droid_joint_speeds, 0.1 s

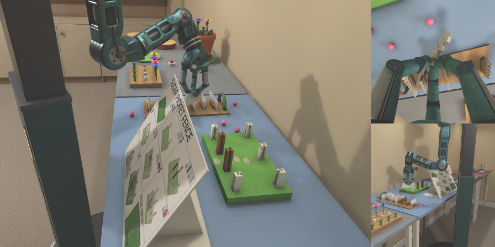R joints -8 -6 116 -38 -98 -113, 359 -27 139, 0 1 -100, -36 93 1, 1, tips 0 -12 152, 6 3 151, -6 4 150. Torso joints 822. Base. Camera -196 -771 559, 50 70 -51, 83 -56 5

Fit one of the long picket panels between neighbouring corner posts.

[0.86, 0.44, -0.48, -0.05, -0.19, 0.27, 1.00, 0.000, 0.000, 0.000, 0.000, 0.000, 0.000, 0.000, 0.000, 0.000, 0.000, 0.000, 0.000, 0.00]
